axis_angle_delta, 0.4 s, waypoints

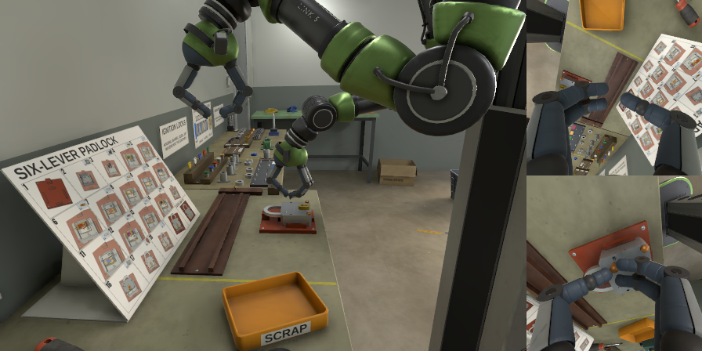R 326 -189 59, 1 11 -99, -96 27 2, 3, tips 0 -11 129, 12 11 131, -12 8 130. L 456 58 305, 0 0 -100, 95 33 0, 15, tips 0 17 129, 12 -15 131, -12 -15 131. Base. Camera 330 602 372, 8 -95 -30, -100 -8 -2

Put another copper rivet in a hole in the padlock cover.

right position: -0.2 -0.1 -0.8; rotation: 0.61 -0.28 0.74 0.6; gripper: 0.1; thumb: 0.0 0.1 -0.1; index: 0.0 -0.2 -0.1; middle: 0.0 0.0 0.0
left position: 0.0 0.0 0.0; gripper: 1.5; thumb: 0.0 -0.1 0.0; index: 0.0 0.0 0.0; middle: 0.0 0.0 0.0
